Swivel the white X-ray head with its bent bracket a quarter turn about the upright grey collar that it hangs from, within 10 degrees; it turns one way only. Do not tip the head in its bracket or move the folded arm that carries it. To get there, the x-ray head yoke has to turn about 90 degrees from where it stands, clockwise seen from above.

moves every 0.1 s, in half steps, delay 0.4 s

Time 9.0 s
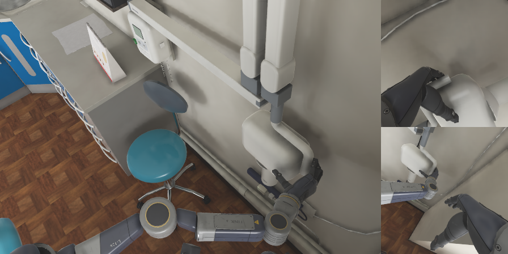C551 R509673285500600500578500562096t515488623i521606624m504606625r487607622l472604602e522666215 L548716370491526596400500491096t515510623i521396625m504397625r487399621l472396603e449685325

L486498511500498500500t501472501i500516503m500503500
L488498510t501465499i500518503m500508500r501503501
L488498514t501468499r501507501l499501501
Lt501466498i499520503m500510500r501508501
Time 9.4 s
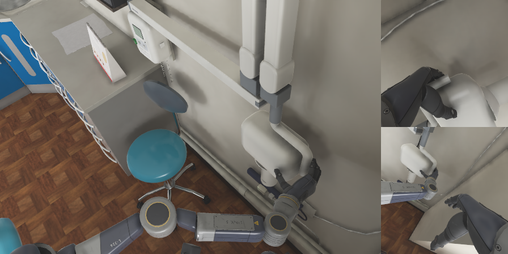C551 R509673285500600500578500563096t515488623i521606624m504606625r487607622l472604602e522666215 L547716370491526596400500491087t515503625i521398625m504402625r487403621l472398603e449685326

L487500516r500507501
Lt500467498l500504502
L485498519
L483498521
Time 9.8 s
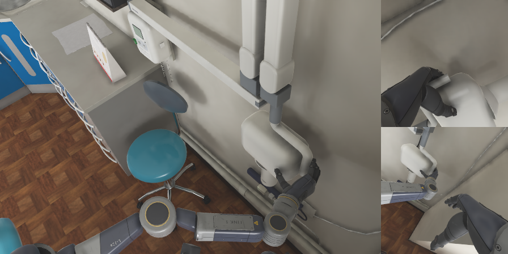C551 R509673285500600500578500563096t515488623i521606624m504606625r487607622l472604602e522666215 L547716370490526596400499490084t516500625i521399625m504403625r488403621l472397603e449685326

Lt500466498m501508500l500504502
R494498503
hold
hold
L481500519499500496500
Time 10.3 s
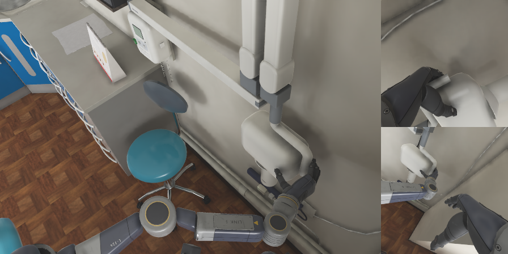C551 R509673285500600500578500563096t515488623i521606624m504606625r487607622l472604602e522666215 L547716370491525596400499491084t516500625i521399625m504404626r487403621l472398604e448685326

L479500518499504496500
L468498517500514498500
L458498515500524498500t499466498l499505502
L450500515500530498500
L446500515498534498500e419480585
